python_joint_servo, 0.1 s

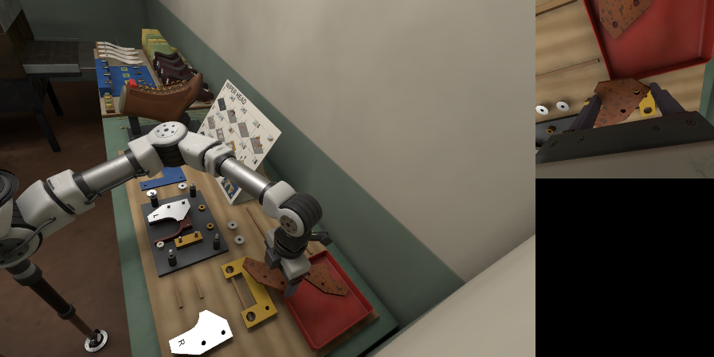R joints -23 104 87 87 76 93 -70, 756 -210 87, 0 0 -100, 8 -100 0, 85. Torso joints 571. Base. Camera 533 -443 649, 39 65 -65, 91 -40 15
arm.servo_j([-0.398, 1.820, 1.525, 1.525, 1.323, 1.625, -1.216])
arm.gripper.move(0.085)
torso.move(0.571)
base.move(0.000, 0.000, 0.000)

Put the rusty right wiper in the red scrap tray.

arm.servo_j([-0.234, 1.793, 1.566, 1.308, 1.365, 1.632, -1.017])
arm.gripper.move(0.075)
